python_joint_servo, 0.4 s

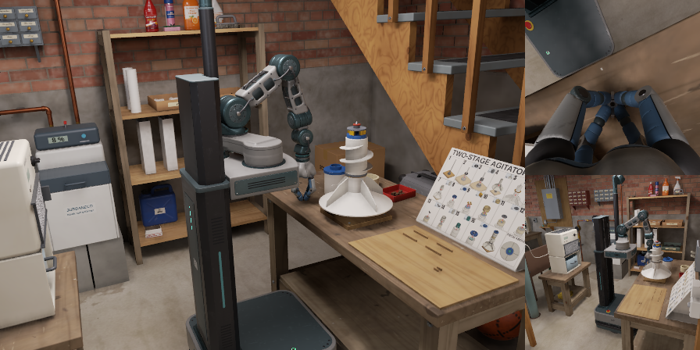R joints -108 107 49 123 0 7 -19, 303 166 22, 0 0 -100, 94 35 0, 13, tips 0 -16 156, 17 0 156, 0 16 156, -15 0 156. Torso joints 596. Base. Camera -532 -1426 712, 36 88 -31, 92 -39 -5
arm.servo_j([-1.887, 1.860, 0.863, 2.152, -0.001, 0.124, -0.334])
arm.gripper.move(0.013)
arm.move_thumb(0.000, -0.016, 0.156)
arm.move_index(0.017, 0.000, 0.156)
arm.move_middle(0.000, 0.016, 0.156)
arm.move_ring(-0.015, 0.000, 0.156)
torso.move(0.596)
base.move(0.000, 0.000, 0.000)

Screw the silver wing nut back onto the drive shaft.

arm.servo_j([-1.885, 1.859, 0.793, 2.184, -0.001, 0.164, -0.335])
arm.gripper.move(0.000)
arm.move_thumb(0.000, -0.009, 0.153)
arm.move_index(0.007, 0.000, 0.151)
arm.move_middle(0.000, 0.004, 0.151)
arm.move_ring(-0.006, 0.000, 0.151)
